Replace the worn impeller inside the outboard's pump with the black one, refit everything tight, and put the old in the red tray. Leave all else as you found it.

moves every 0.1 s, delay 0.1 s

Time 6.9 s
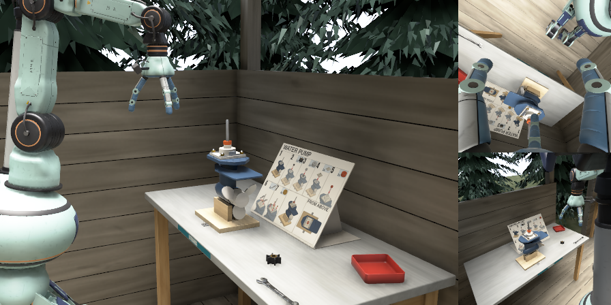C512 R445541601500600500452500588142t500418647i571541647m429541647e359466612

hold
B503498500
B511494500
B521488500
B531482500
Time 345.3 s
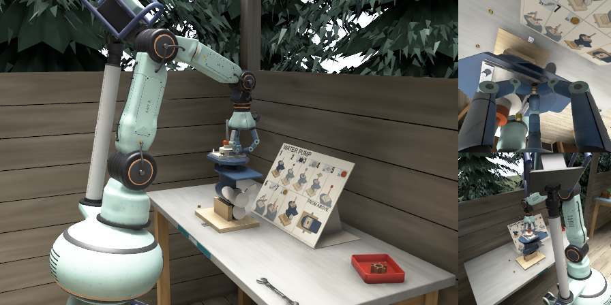C512 R507588664500600500536499407010t500487631i510506631m488507632e442496613

Rm497502500
Rt500498500
Ri501500500
hold
R500498500
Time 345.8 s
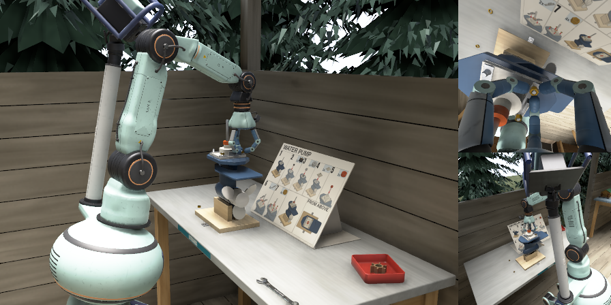C512 R507588664500600500536499407018t500482631i514508631m485509632e442496613

R500496500
Ri501501500m499500500
Rt500499501i502501501
Rm499501500
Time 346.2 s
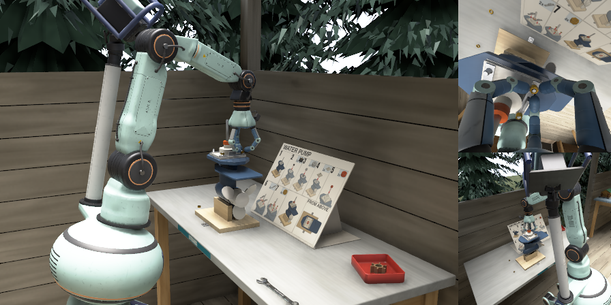C512 R507587664500600500536499407020t500482632i515509632m484509632e442496613

Rt500499501
R500499500
R500492500i501501500
R501486503
R506486515500497500500
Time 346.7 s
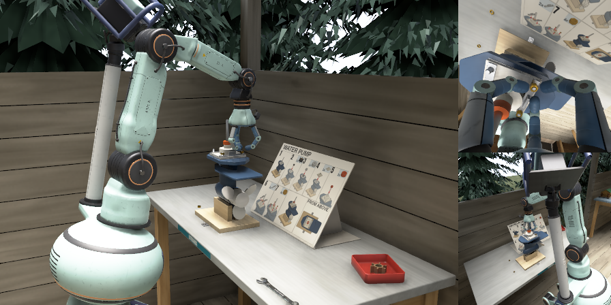C512 R507585664500600500536500407022t500481632i516509632m484510632e442496613

R513492529500491500500
R517505542500476501500
R518518551500461501500
R514531553500456500500
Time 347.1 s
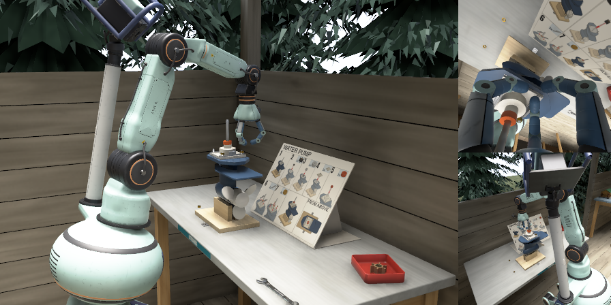C512 R513584678500600499559500419022t500481632i517510632m484510632e449499619

R509541551501457500500
R503549547501460500500
R498553542501465500500
R492555536501472500500
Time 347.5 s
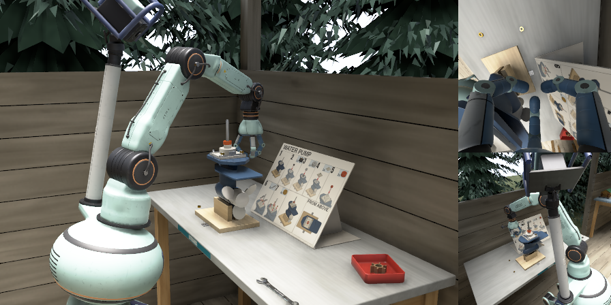C512 R515602700500600499595500468022t500481632i517510632m484510632e461509636

R487558532501477500500
R484559528502484500500
R481560525502489500500
R479557520501494500500
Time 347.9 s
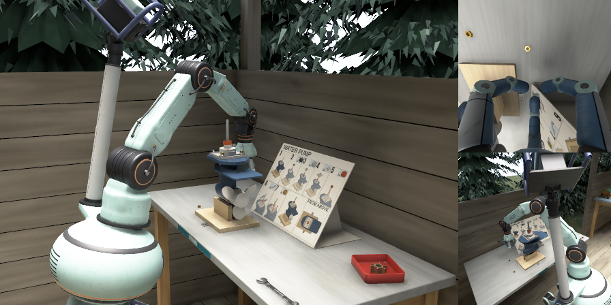C512 R509627714499600499600501498022t500481632i517510632m484510632e467520650

R479551515
R483540511
R488527507
R494513503
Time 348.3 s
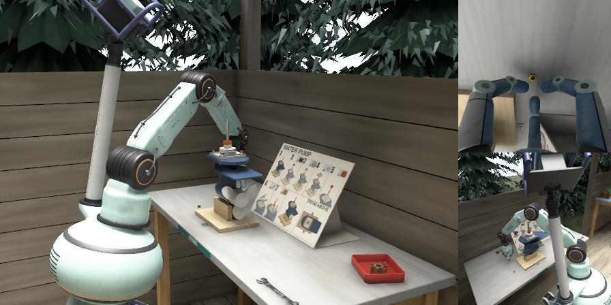C512 R501647720499600499600501502022t500481632i517510632m484510632e469529660

hold
hold
R500500499
hold
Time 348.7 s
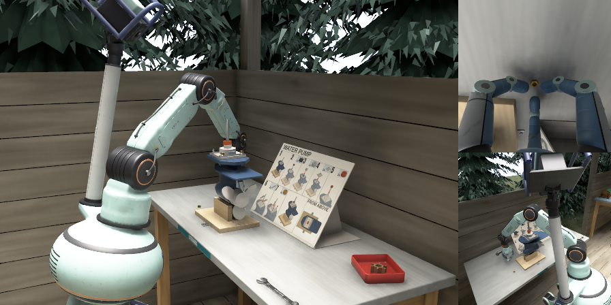C512 R501649720500600500600500501022t500481632i517510632m484510632e469531661

R500500500
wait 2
R500507500
R500513500500500499500
R500514500
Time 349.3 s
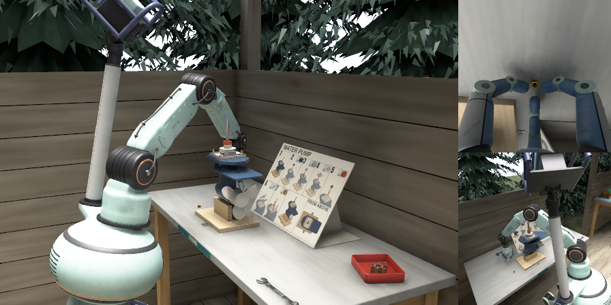C512 R500651720500600500600500501022t500481632i517510632m484510632e469532662

R500511500
R500506500
hold
R500502500t500499501i500500501m500500501
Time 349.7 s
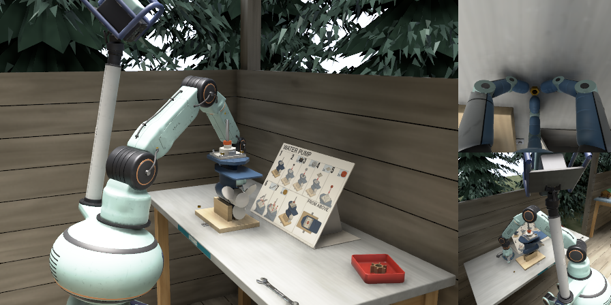C512 R500655720500600500600500501022t500482632i516510632m484510632e470533663

hold
Rt500504501i497498501m503498501
Ri496498501m504498501
Rt500504500i496498500m504498500
Rt500504500i496498500m504497500
Rt500504500i496498500m504497500
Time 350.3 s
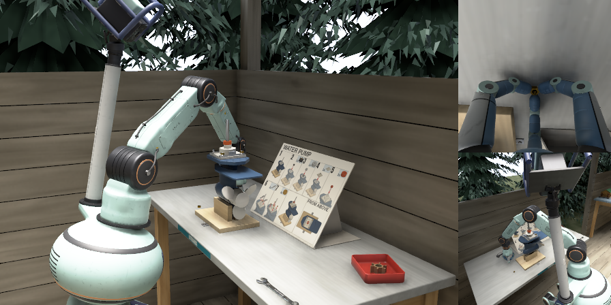C512 R501654720501600500600499501013t500486632i513508632m488507632e470533663

Ri496498500m504498500
Rt500500499i498499499m502499499
Rt500502497i495497496m505497496
Rt500505496i492495493m508495493
hold
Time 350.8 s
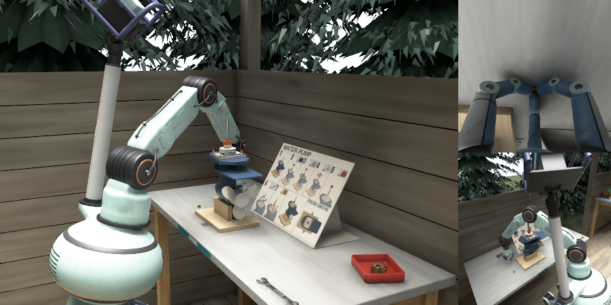C512 R501655720501600500600499501009t500487631i511506632m490506632e470533663

R500501500i493496495m507496495
R500497500
R500492500
R500489500
R500486500
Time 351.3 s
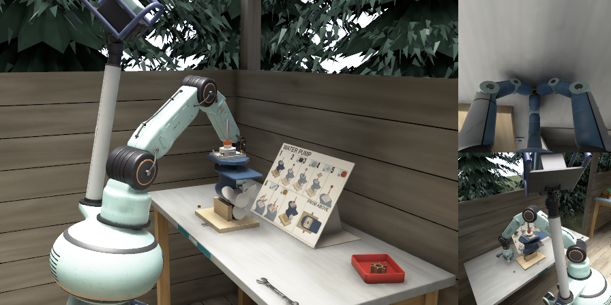C512 R501653720500600500600500501008t500488631i511506631m490506631e469532662

R500479498
R501472496
R502459494
R502450492
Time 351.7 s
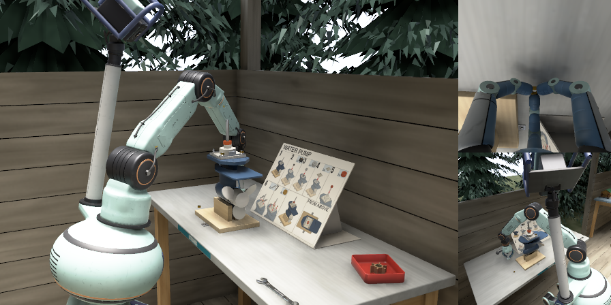C512 R501644719501600500600499501008t500488631i511506631m490506631e468527659

R502443491
R503442490
R502441488
R501442485
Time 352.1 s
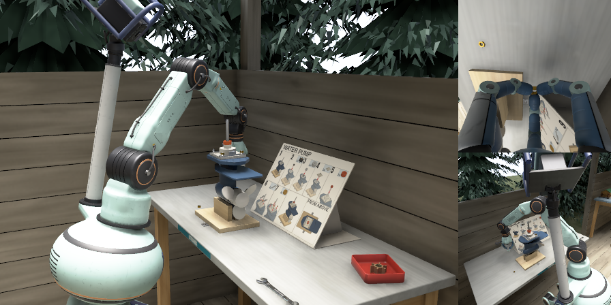C512 R502620715501600501600499502008t500488631i511506631m490506631e462516649

R501444481
R500446476
R497454466
R494464457
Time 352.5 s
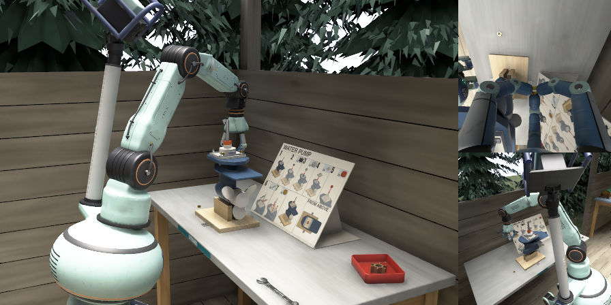C512 R502595707501600501600499502008t500488631i511506631m490506631e456507637

R493475453
R492486455
R494494465
R496497476
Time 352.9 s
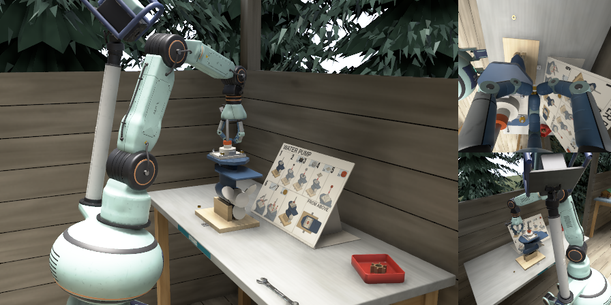C512 R500583688501600501600499502008t500488631i511506631m490506631e447499621

R498499488499499501500
R499500496
R500500500499500500500
R500500500
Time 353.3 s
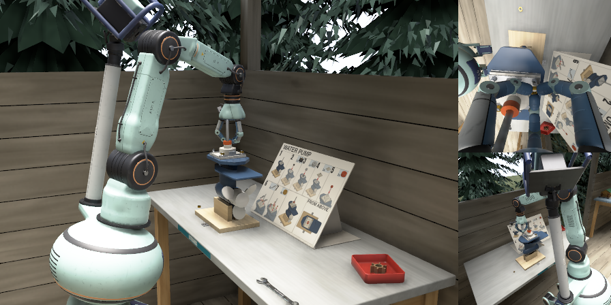C512 R498582681500600500600500502008t500488631i511506631m490506631e444497616

hold
hold
hold
R500505501
R500508502
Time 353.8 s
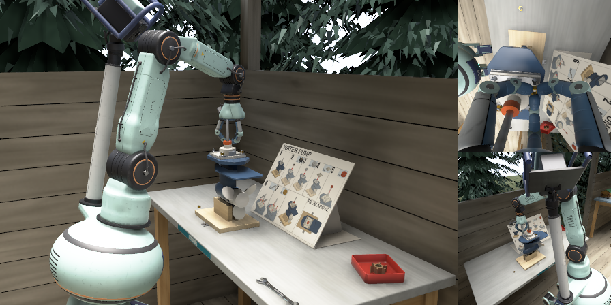C512 R498582681500600500600500502008t500488631i511506631m490506631e444497616

R500507501
R500505500
R500503500
R500502500
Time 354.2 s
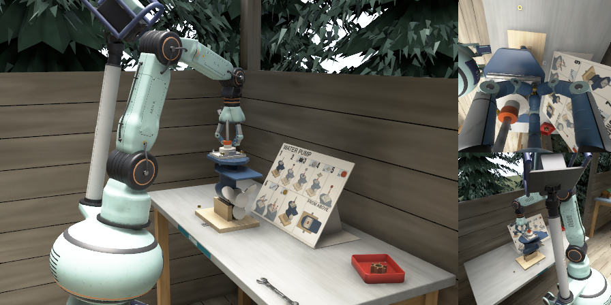C512 R498585681500600500600500502008t500488631i511506631m490506631e445497617

R500503500
R500504500
R500504500
R500505500
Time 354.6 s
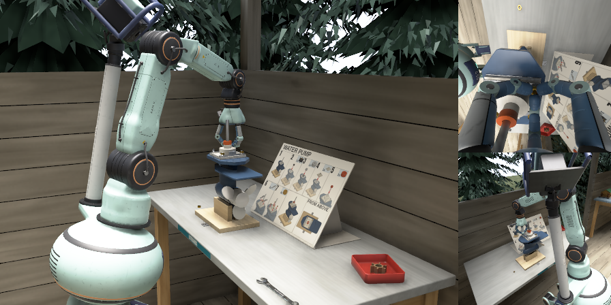C512 R498587681500600500600500502008t500488631i511506631m490506631e445497618

R500505500
hold
Ri494496497
hold
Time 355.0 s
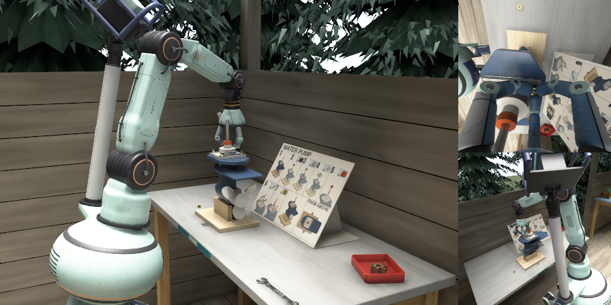C512 R498588681500600500600500502008t500488631i510506630m490506631e445497618

Rt500503498i496497498m505497497
Rt500501499i498499499m502499499
Rt500499500i501501500m499501500
Rt500497500i503502500m497502500
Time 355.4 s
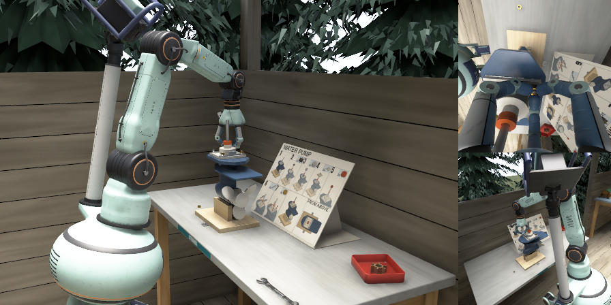C512 R498588681500600500600500502008t500488631i510506631m490506631e445497618

Rt500495500i504503500m497502499
hold
R500500500m498501500
Rt500498501i502501501m498501501
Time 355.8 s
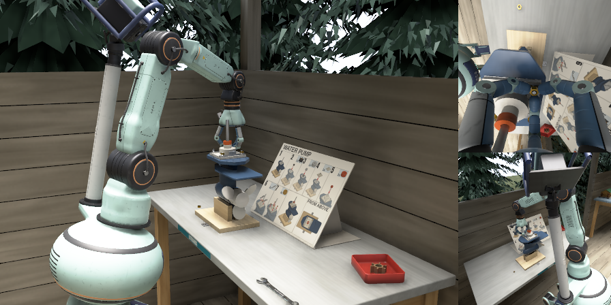C512 R498588681500600500600500502016t500484631i513508630m486508631e445497618

Rm498501501
R500498500t500499502i502501502
R500496500t500499501
hold
hold
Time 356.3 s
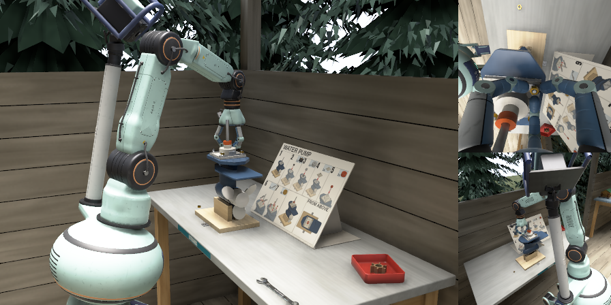C512 R498587681500600500600500502021t500481632i516509632m484509632e445497618

hold
R500492500
R499485501500498500500
R495484510500490500500
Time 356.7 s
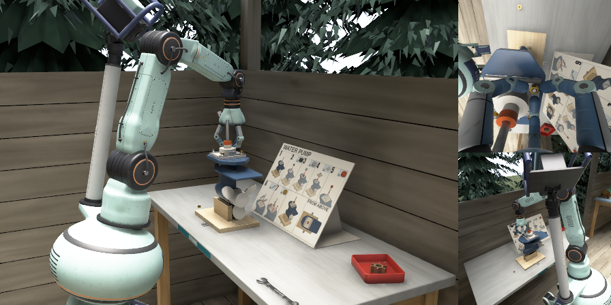C512 R498586681500600500600500502021t500481632i516509633m484509632e445497617

R491487521500480500500
R485496531500469500500
R479505536500460501500
R476516537500454501500
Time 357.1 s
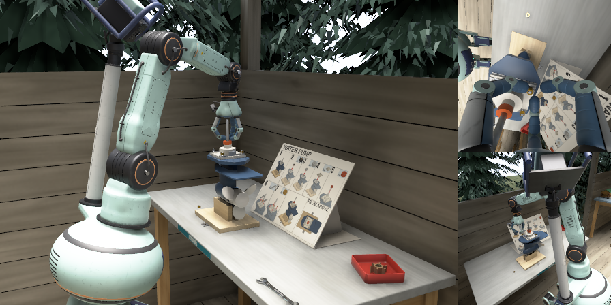C512 R494581689501600500595499530021t500481632i516509633m484509632e445498620

R476526534500454500500
R475536531500454500500
R475542529500454501500
R476548525501454501500
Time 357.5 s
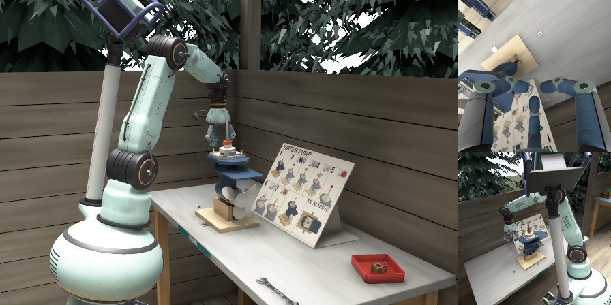C512 R483591705501600499553500585021t500481632i516509633m484509632e448501630

R477552521501455501500
R478554514501459500500
R480555510501462500500
R482558504500464500500
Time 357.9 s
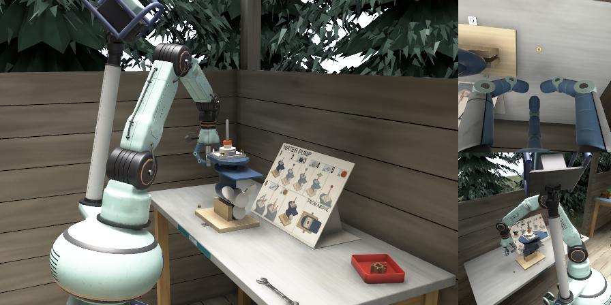C512 R473614714500600500489500599021t500481632i516509633m484509632e450507642

R485557499500467500500
R487553494501472501500
R491546491501479501500
R495533491501486500500
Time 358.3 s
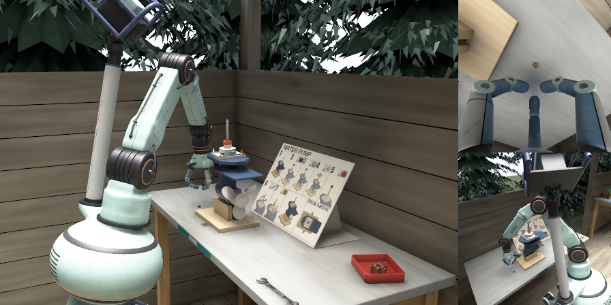C512 R466641713500600500440500580021t500481632i516509633m484509632e453516655

R496522493500491500500
R498511496500496500500
R500503499
hold
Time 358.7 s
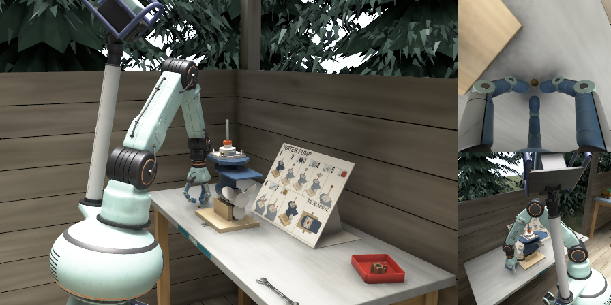C512 R464649711500600500431500572021t500481632i516509633m484509632e454518657

R500500500500500500500
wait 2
R500505500500509500500
R500511500500517500500
R500514500500514499500
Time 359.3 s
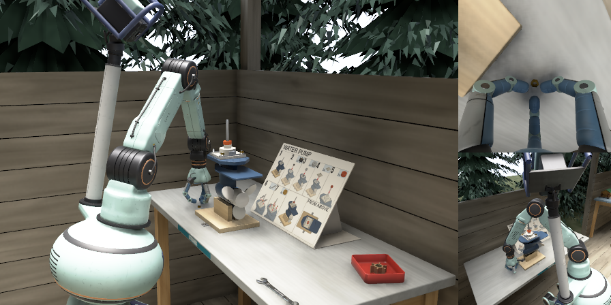C512 R464650711500600500435500576021t500481632i516509633m484509632e454519658

R500513500500507499500
R499508499
hold
Ri501500501m499501501
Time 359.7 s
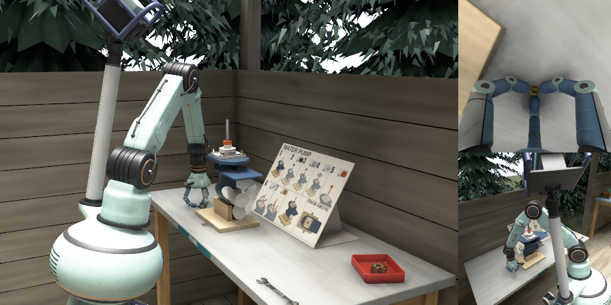C512 R464654711501600500446500584021t500481632i516509632m484509632e455521660

R500502500i502500501
Rt500504501i497498501m503498501
hold
Rt500504501m504498501
Rt500504500i496498500m504498500
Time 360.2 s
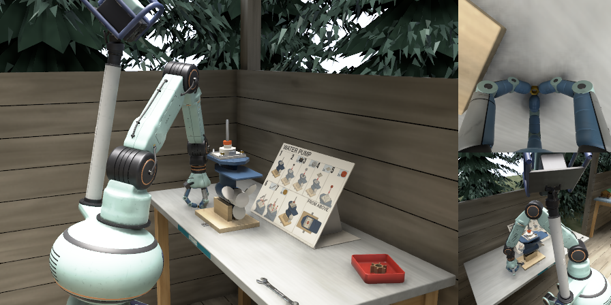C512 R464654711501600500446500584015t500485632i513508632m486508632e455521660

Rt500504500i496498500m504498500
Rt500504500i496498500m504498500
Rt500500499i499499499m502499499
Rt500502497i496497496m505497496
Rt500505496i492495494m508495494
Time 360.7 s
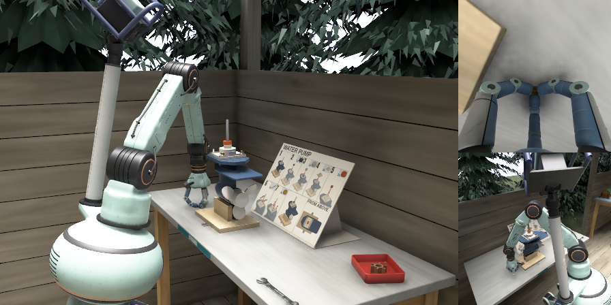C512 R464654711501600500446500584010t500488633i511507632m489506633e455521660

Rm508496495
R500501499i493496496
R500497499
R500492499
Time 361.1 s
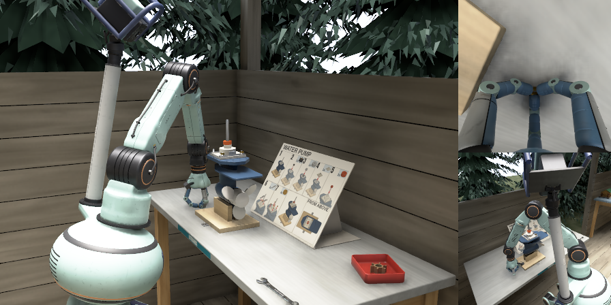C512 R464655711501600500446500584008t500488631i511506631m490506631e455521660

R500489500i493496495m507496495
R499487500
R496479498500501500500
R491469495
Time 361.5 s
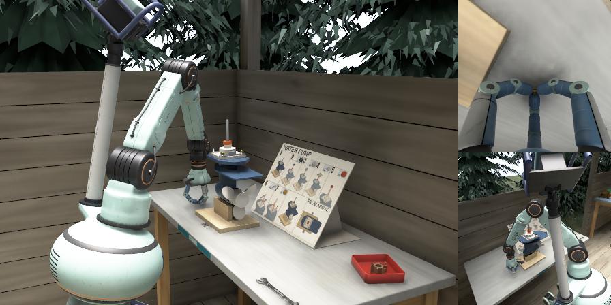C512 R464649711501600500446500584008t500488631i511506631m490506632e454519658

R487457492500501500500
R485447488500502501500
R484442486500503501500
R486439484500503500500
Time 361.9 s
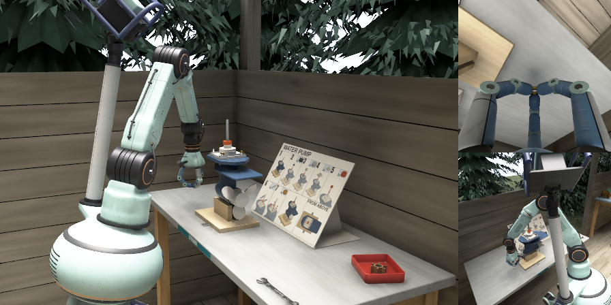C512 R458629706500600501448500585008t500488631i511506631m490506632e448508645

R489440482499504500500
R494439478499505501500
R503443473499506501500
R514447468499507500500
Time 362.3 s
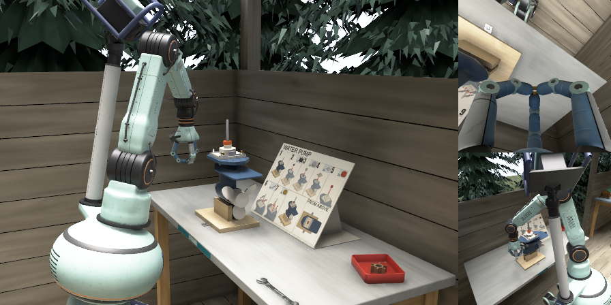C512 R454602698500600501454499589008t500488631i511506631m490506632e442498624

R527458464499507500500
R538470462499506501500
R544479464499505500500
R544487468
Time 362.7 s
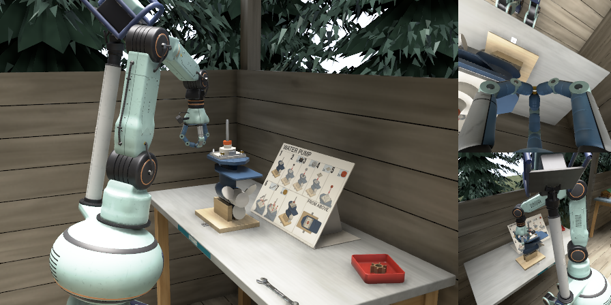C512 R468586682500600501462499593008t500488631i511506631m490506632e437494606

R535492476
R524495484
R513498492
hold
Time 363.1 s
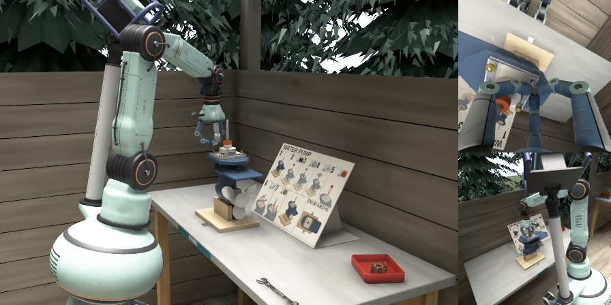C512 R481582673500600501464499593008t500488631i511506631m490506632e434494603

hold
hold
hold
R501505500
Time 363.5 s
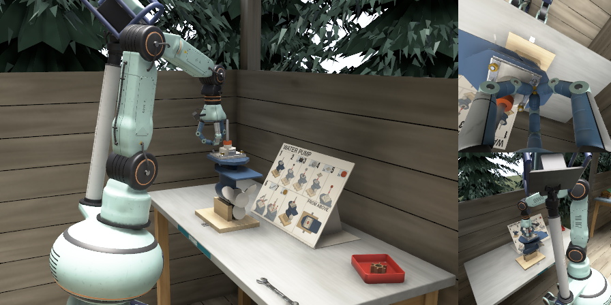C512 R481582673501600500464500593008t500488631i511506631m490506632e434494603

R501509499
R500507499
R500504500
R500503500
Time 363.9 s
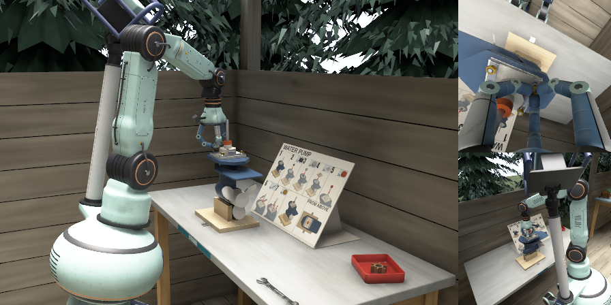C512 R481585672501600500464500593008t500488631i511506631m490506632e434494604

R500503500
R500503500
R500503500
R500504500
